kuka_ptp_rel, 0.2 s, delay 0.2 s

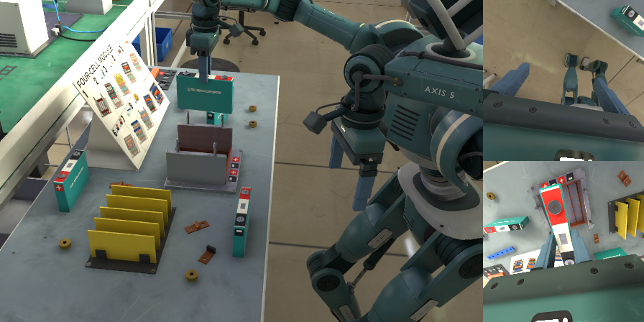R joints 108 44 -90 80 -79 104 -123, 519 -267 296, 0 1 -100, 33 95 1, 27. L joints -14 128 38 121 131 -86 47, 329 257 330, 0 0 -100, 0 -100 0, 110. Torso joints 382. Base. Camera 638 881 824, -16 -81 -57, -99 17 4

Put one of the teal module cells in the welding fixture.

R: PTP_REL {A1 -4.57, A2 1.09, A3 -1.12, A4 2.62, A5 -2.52, A6 -4.83, A7 0.69}
R: GRIP(1.3)
L: PTP_REL {A1 0.01, A2 -0.18, A3 -0.10, A4 -0.01, A5 -0.11, A6 -0.04, A7 -0.10}
